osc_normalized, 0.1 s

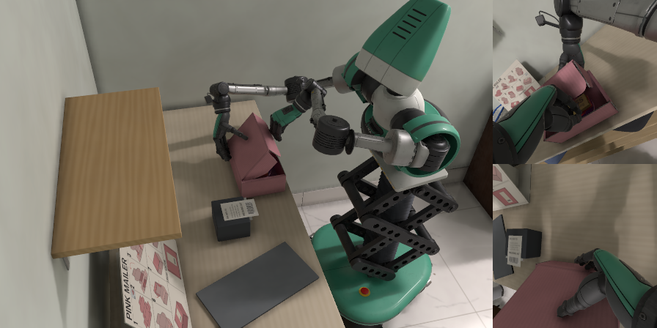R 565 -166 115, -52 74 -43, 66 2 -75, 96, tips 16 -10 124, 21 101 126, 4 103 125, -14 100 122, -32 100 104. L 399 -188 132, 11 1 -99, -99 -4 -11, 0, tips 16 -44 124, 22 -54 126, 4 -46 123, -13 -50 121, -27 -53 109. Base. Camera 830 1180 1285, -16 -72 -67, -98 22 0

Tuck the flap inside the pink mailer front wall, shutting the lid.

[-0.009, -0.001, -0.004, 0.005, -0.045, 0.002, -1.00, 0.000, 0.000, 0.000, 0.000, 0.000, 0.000, 0.000, 0.000, 0.000, 0.000, 0.000, 0.000, 0.000, 0.000, 0.000, 0.037, -0.001, -0.064, 0.006, -0.101, -0.004, 1.00, 0.000, 0.000, 0.000, 0.000, 0.000, 0.000, 0.000, 0.000, 0.000, 0.000, 0.000, 0.000, 0.000, 0.000, 0.000, 0.000, 0.000, 0.000]
